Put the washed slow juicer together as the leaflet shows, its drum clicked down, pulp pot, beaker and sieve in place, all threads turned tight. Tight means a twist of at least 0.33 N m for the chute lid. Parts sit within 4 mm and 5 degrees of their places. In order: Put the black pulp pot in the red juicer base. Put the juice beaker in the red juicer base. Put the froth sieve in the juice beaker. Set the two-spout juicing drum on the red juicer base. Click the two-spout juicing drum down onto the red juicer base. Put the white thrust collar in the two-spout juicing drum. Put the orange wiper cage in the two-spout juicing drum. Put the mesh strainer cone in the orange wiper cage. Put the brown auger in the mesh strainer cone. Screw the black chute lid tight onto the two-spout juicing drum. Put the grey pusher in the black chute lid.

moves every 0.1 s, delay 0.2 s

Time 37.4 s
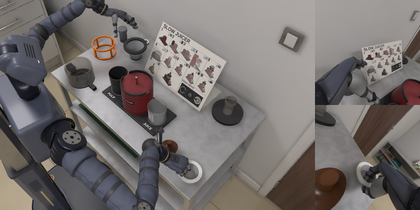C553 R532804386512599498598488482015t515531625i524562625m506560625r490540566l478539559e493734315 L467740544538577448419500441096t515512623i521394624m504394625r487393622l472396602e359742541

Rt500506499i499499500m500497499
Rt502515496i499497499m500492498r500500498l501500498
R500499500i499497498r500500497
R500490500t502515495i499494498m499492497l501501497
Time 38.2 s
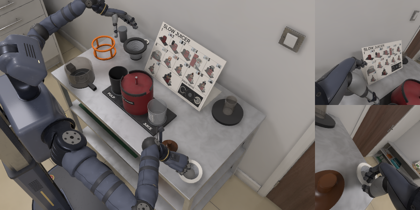C553 R532800386512599498598488482010t516534624i524560625m506559626r490540563l479540556e492733314 L467740544538577448419500441096t515512623i521394624m504394625r487393622l472396602e359742540

R491463519500482500500t501516494m499491495l500500498
R491466521500482500500t501512495i499496499m499494497r500501497l500501498
R490469522500482500500t501510496i499495499m500495498l500501498
R488474524500481500500t499493504i501502502m501502503r500500507l500499506
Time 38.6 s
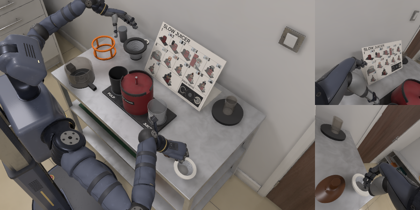C553 R529783393512599500599488502000t516544621i523554623m506552623r490540559l479540554e490728311 L467740544538577448419500441096t515512623i521394624m504394625r487393622l472396602e359742540

R487479527500481500500t499495504i501500502m501500503
R486484530501482500500t499497503i501498501m500499502
R484489532501482501500t499502500i500495500
R487494527500486501500t500505498i499497499m500497499
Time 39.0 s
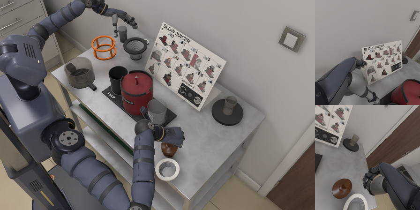C553 R524771403512599503595488530000t516541624i524556625m506552625r490540564l479539557e491727313 L467740544538577448419500441096t515512623i521394624m504394625r487393622l472396602e359742540

R494498513500493500500t501514495i498494498m499494497r500500498l500501498
Rt501517494i498493497m499492496r500500497l501500497e501496501
Rt500508498i500497499m500496498l501501497
Rt500502499i500499499m500498499r500500497l501501498
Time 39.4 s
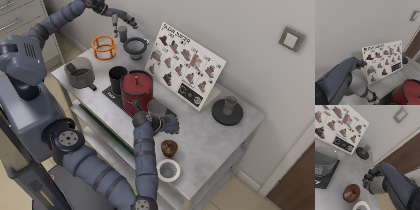C553 R519768414511599505587488548000t515543624i523552625m506550625r490540565l478539559e495728318 L467741544538577448419500441096t515512623i521394624m504394625r487393622l472396602e359742541

Rt500502499r500500497l500500498
Rm500498499r500501498l500500498
R500501499500499500500t500502499i500499500m500499499l500500499
R501503495500495500500t500493501i500507501m501508501r500500502l500500501
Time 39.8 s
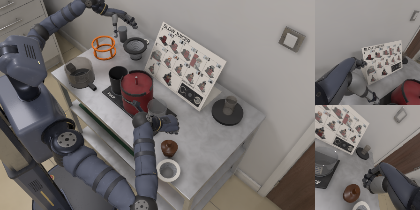C553 R519768414511599506587488548000t515543624i524552625m506550625r490540561l479540555e495727318 L467740544538577448419500441096t515512623i521394624m504394625r487393622l472396602e359742541

R501505491500490500500t499481501i500518501m500520501l500499503
R502508488500487500500t499476501i501521501m500519500l501498503
R502509486500484500500i500517500m500518500r500500502l500499503
R502510485500483500500i500508499r500500502
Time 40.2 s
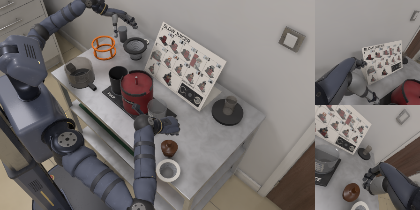C553 R519769412510599506583488554007t515537625i524559626m507558626r491540562l479540556e492727314 L467740544538577448419500441096t515512623i521394624m504394625r487393622l472396602e359742541

R503510484500483500500m500505500
R502511484500482500500r500500502l500501501
R503511484501482500500
R503510484501482500500
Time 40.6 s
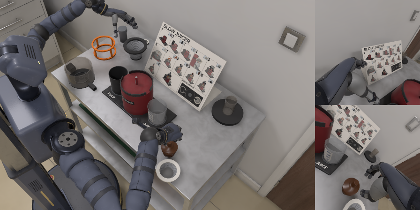C553 R520773406508599508567488573042t515519625i524575625m507575626r491540564l478539559e483725305 L467740544538577448419500441096t515512623i521394624m504394625r487393622l472396602e359742541

R503510484500482500500
R503511484500482500500
R503511484500482500500
R503510485500482500500
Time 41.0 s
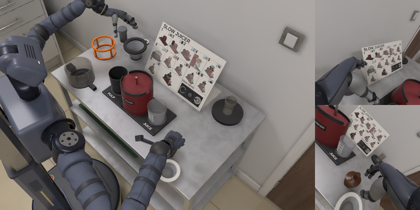C553 R521778399506599511545488588042t515518625i524576625m506575625r491540566l478539559e476723300 L467740544538577448419500441096t515512623i521394624m504394625r487393622l472396602e359742541

R502510485500482500500
R502511485500482500500
R503511485500482500500
R503510485500482500500
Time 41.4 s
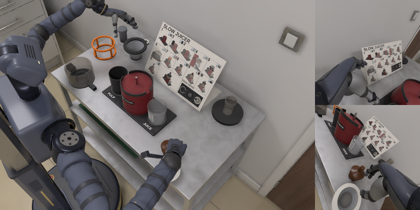C553 R522783392502599512521488597042t515518625i524576625m506575625r491540566l478539559e474722299 L467740544538577448419500441096t515512623i521394624m504394625r487393622l472396602e359742541

R503510485500482500500
R503510485499482500500
R502511484499482500500
R502511485500482500500
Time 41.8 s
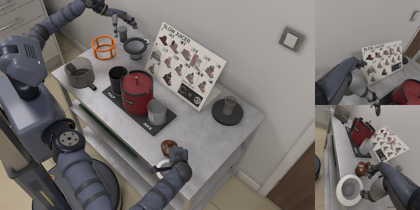C553 R524787386499599513494487599042t515518625i524576625m506575625r491540566l478539559e476723300 L467740544538577448419500441096t515512623i521394624m504394625r487393622l472396602e359742541

R503510485500482500500
R503510486500483500500
R502509488500486500500
R501507491500489500500
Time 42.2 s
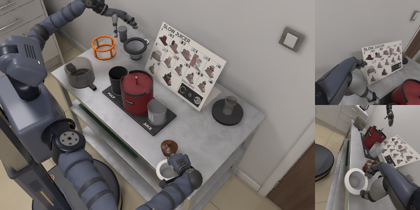C553 R525792379496599512468488594042t515518625i524576625m506575625r491540566l478539559e480725303 L467740544538577448419500441096t515512623i521394624m504394625r487393622l472396602e359742541

R501504493499493500500
R501502497499497500500
R500500499500499500500
hold
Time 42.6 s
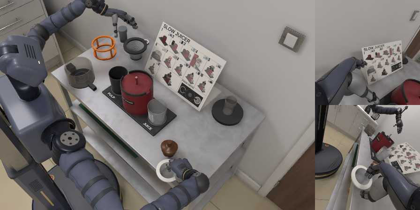C553 R525795375494599511452487587042t515518625i524576625m506575625r491540566l478539559e483726306 L467740544538577448419500441096t515512623i521394624m504394625r487393622l472396602e359742541

hold
R499507500t500507500i500496501m500495500
R499514500
R498518501t500507500i500495500m500495500
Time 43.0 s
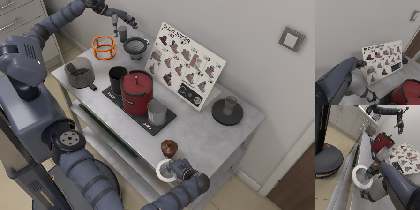C553 R525795374494599511451487587042t515518625i524576625m506575625r491540566l478539559e484727306 L467740544538577448419500441096t515512623i521394624m504394625r487393622l472396602e359742541

R498517501t500506500i500493500m500494500
R499513501t500505500i500493500m500495500
R500509501t500506500i500494500m500494500
R500505500t500505500i500493500m500494500
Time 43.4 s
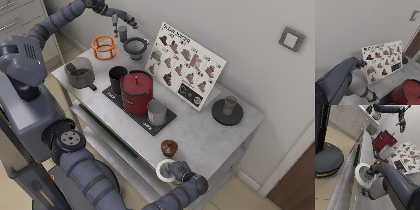C553 R525801375494599511452487587030t515525625i524571626m506570625r491540566l478539559e485728307 L467740544538577448419500441096t515512623i521394624m504394625r487393622l472396602e359742541

Rt500506500i500493500m500494500
Rt500506500i500493500m500494500
Rt500502499i500495499m500494499
Rt501507497i499496498m500497498
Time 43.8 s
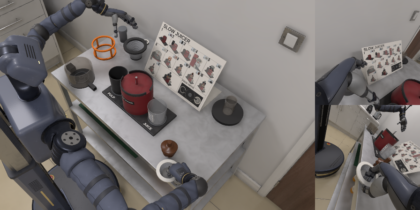C553 R525804375494599511452487587014t515532625i524561626m506562626r491540566l478539559e485728307 L467740544538577448419500441096t515512623i521394624m504394625r487393622l472396602e359742541

Rt502516494i498493497m499495497r499500498l501500498
Rt503524491i498491496m499492495r500500497
Rt503523491i498489496l501500497
Rt503522492m500490495r500500497
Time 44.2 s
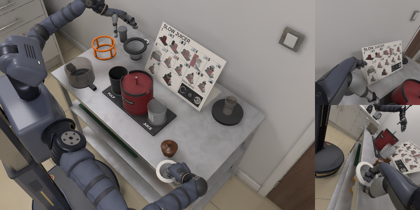C553 R525804375494599511452487587011t515533624i524559625m506560625r490540565l479539559e485728307 L467740544538577448419500441096t515512623i521394624m504394625r487393622l472396602e359742541

Rr500500497l500500498
R500498500m499490496l500500498
R500489500r500500497l500500498
R500479500
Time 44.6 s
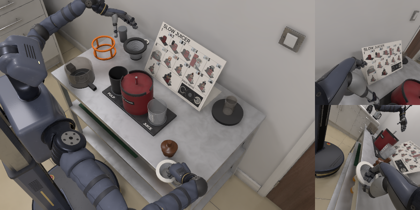C553 R525804375494599511452488587010t515534624i524559625m507560625r490540562l479539556e485728307 L467740544538577448419500441096t515512623i521394624m504394625r487393622l472396602e359742541

R500467499499502500500r500501497l500501498
R500457497499505500500
R501451493500508500500
R502450492501510500500t502521492r499501499l500501498
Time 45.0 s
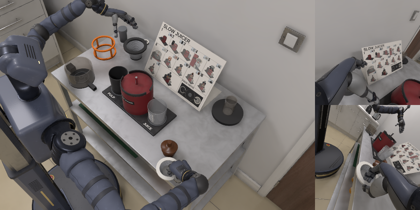C553 R525798375494599511452488587010t515534624i524559625m506560625r491540559l479540554e483726305 L467740544538577448419500441096t515512623i521394624m504394625r487393622l472396602e359742541

R501449496500512500500e483496488
R498451503500514500500e486498490
R495459519500515500500r500501499e491499494
R491470534500516500500e499499499
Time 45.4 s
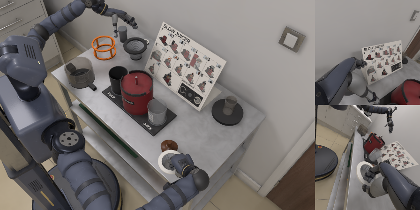C553 R525777372496599511463488592010t515534624i524559625m506560625r490541557l478541552e476723300 L467740544538577448419500441096t515512623i521394624m504394625r487393622l472396602e359743541

R488484545500515501500e507501504
R487494549501513501500
R486499550501511500500
R486500550501511500500
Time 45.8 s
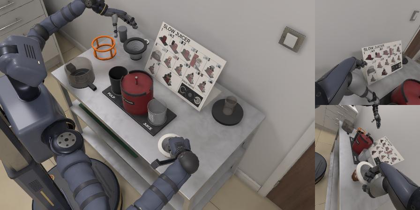C553 R522761385499599511488489599010t515534624i524559625m506560625r490542556l478541551e475723299 L467740544538577448419500441096t515512623i521394624m504394625r487393622l472396602e359742541

R486500551500512500500
R486500551500512500500
R486501551501512500500
R486503550501512500500
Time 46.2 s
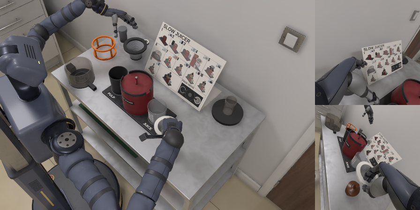C553 R516761406500599511505489599010t514534624i524559625m506560625r490542556l478541551e484724306 L467740544538577448419500441096t515512623i521394624m504394625r487393622l472396602e359742541

R487508549501512500500e531503537
R487513548500511500500e530502542
R488516544500510499500
R489518537501509499500
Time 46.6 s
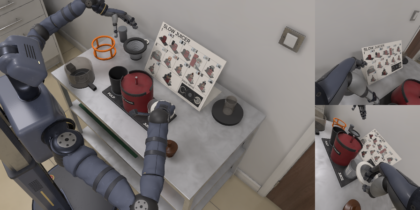C553 R511761426502599511520488597010t514534624i524559625m506560625r490542556l478541551e497726320 L467740544538577448419500441096t515512623i521394624m504394625r487393622l472396602e359742541

R491518525501506500500
R493515513500503500500
R496510505
hold
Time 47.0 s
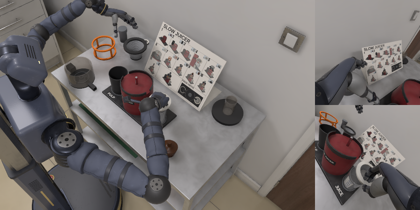C553 R505769444504599511534488593010t514534624i524559625m506560625r490542556l478541551e506729336 L467741544538577448419500441096t515512623i521394624m504394625r487393622l472396602e359743541

hold
hold
R497505501501500500500
R495510503502500499500
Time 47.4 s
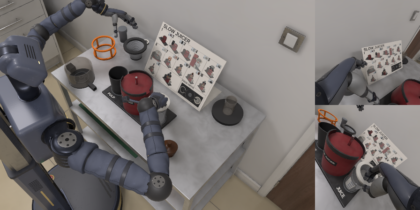C553 R504772446505599511535488593010t514534624i524559625m506560625r490542556l478541551e507731338 L467740544538577448419500441096t515512623i521394624m504394625r487393622l472396602e359743541

R496512503
R499511502
R500511500
R500511499
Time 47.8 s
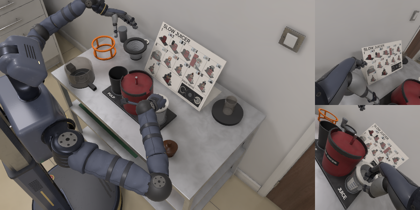C553 R503776447505599513535486593010t514534624i524559625m506560625r490542556l478541551e507733338 L467740544538577448419500441096t515512623i521394624m504394625r487393622l472396602e359743541

R500510499
R500509500
R500505500
hold
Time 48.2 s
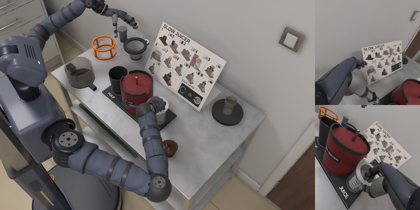C553 R503781447505599513535486593010t514534624i524559625m506560625r490542556l478541551e507735338 L467740544538577448419500441096t515512623i521394624m504394625r487393622l472396602e359743541

hold
Rt503521493m500489495r500501499
Rt502516495i498491497m500492496r500501500
Rt501505499i499497499m500497499
R500500500t500499500i500501500m499501500r500499500
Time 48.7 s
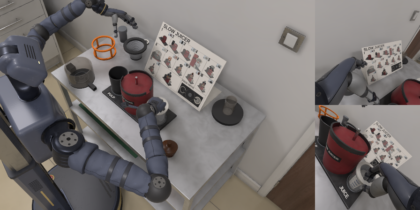C553 R503781447505599513535486593010t515534624i524559625m506560625r490543556l478541551e506735338 L467740544538577448419500441096t515512623i521394624m504394625r487393622l472396602e359743541

Rt500498500i500502500m499502500
Rt500497500i500503500m500504500
Rt500496500i500504500m500504500
Rt500494500i500506500m500505500r500498503l500500503
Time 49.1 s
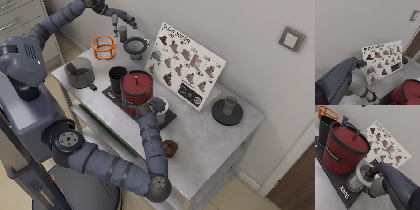C553 R503781447505599513535486593014t514532625i524561626m506562625r490542556l478541551e506735338 L467740544538577448419500441096t515512623i521394624m504394625r487393622l472396602e359743541

Rt501496500r500499506l500499503
Rr500499505l501498506
Rr500500503l500499503
Rr500500502l500500503 Lr500502500
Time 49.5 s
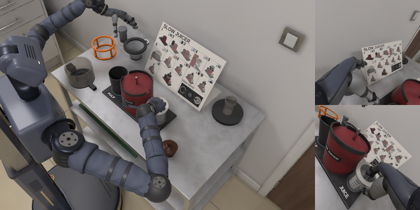C553 R503781447505599513535486593025t515527625i524567625m506567625r490540560l478541554e506735338 L467740544538577448419500441096t515512623i521394624m504394625r487393622l472396602e359743541

Rr500500502l500500502 Li501500500m501500500r500520501l501508504
Rr500500502 Li502500500r501552487l503537506
Rr500500502l500500502 Lm502500500r502563458l507561486
Rr500500502 Li502500500r502543447l506555457
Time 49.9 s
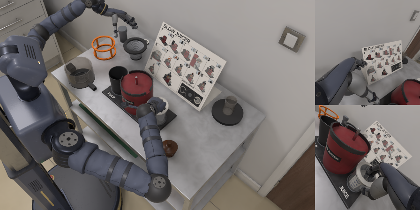C553 R503781447505599513535486593026t515526624i524567626m506567625r490540563l478540558e506735338 L467740544538577448419500441096t515512623i522394624m504394625r487406623l472400605e359743541

Rr500500502l501500501 Lr502515460l504527453
Rl501499501 Lr501501486l501504471
Lr500500498l500499493
R501498499 L499500500t500496501i500507501m500504500r500500497l501500497
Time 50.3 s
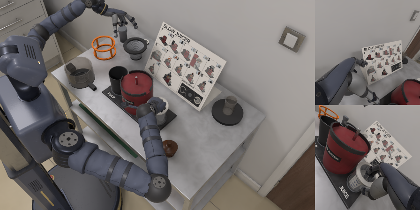C553 R503781447505599513535486593026t515526624i524567626m506567625r490540565l479540559e506735338 L467740544538577448419500441096t515512623i524395624m506394625r490460570l478462565e359743541

R503490496 L495504498502503501500t500488501i500515501m500512500l500500498
R506480492500500501500 L489508495505506502500t500489501i500514501m500512500
R511474490500499506500 L483512492507509504500t500487500i500511500m500512500
R517472489501498511500 L479515490508511505500t500488500i500511500m500512500
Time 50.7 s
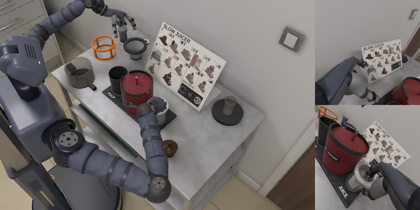C553 R504778446505599513535486593026t515526624i524567626m506567625r490540566l479539560e506734337 L465742543536578449417501444086t515504624i524406626m506401625r490460567l479461560e358743541

R520476491502497515500 L478517490509512505500t500487500i500511500m500512500
R521481493502496518500 L477519489510513505500t500487500i500511500m500512500
R521485494502496519500 L476519489510513506500t500490500i500505500m500506500
R520485495503496519500 L476519489510513506500t500497500i500504500m500505500
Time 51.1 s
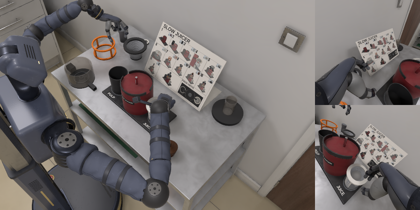C553 R509769442491599514534490594026t515526624i524567626m506567625r490540566l479539560e504730332 L457748540524585454410501456061t515492624i524418626m506415625r490460566l479461559e352742540

R519486495503496519500 L476518489510513506500t500498500m500504500
R519486494502496518500 L476519489509513506500t500492499i499506499m500506499r500500499l500500499
R519487495502496518500 L476519488509513506500t500498500i500500499m500502500l501500500
R518488495502496517500e506500514 L476519488510513506500i500499500
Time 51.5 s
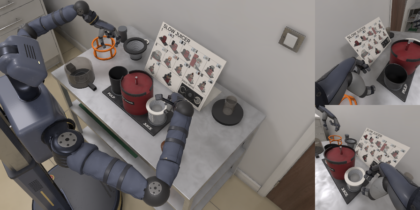C553 R518761439459590516530496595026t515526624i524567626m506567625r490540566l479539560e505730333 L445757535506594466403498476045t515483624i524425626m506423625r490460566l479461559e345741539

R514491496502497513500 L476519489510513505500l500500501
R509493497501498509500 L475519489510513505500
R504496499 L475519488510513506500t500501500
L476519488509513506500
